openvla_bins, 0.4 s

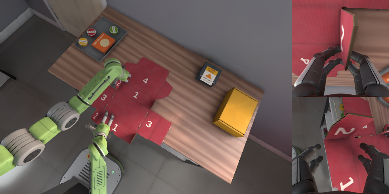R -252 143 932, -15 -38 91, 61 -76 -22, 100, tips 19 -58 147, 18 58 147, -18 58 147, -18 -58 146. L -135 -131 1006, 9 3 100, -86 -49 9, 0, tips 18 6 146, 18 -3 145, -18 -4 146, -18 5 146. Base. Camera 947, 7 -31 -95

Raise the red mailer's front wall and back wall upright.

134 116 132 123 124 131 203 128 128 128 128 128 128 128 128 128 128 128 128 128 128 128 128 128 128 0 128 128 128 128 128 128 128 128 128 128 128 128 128 128 128
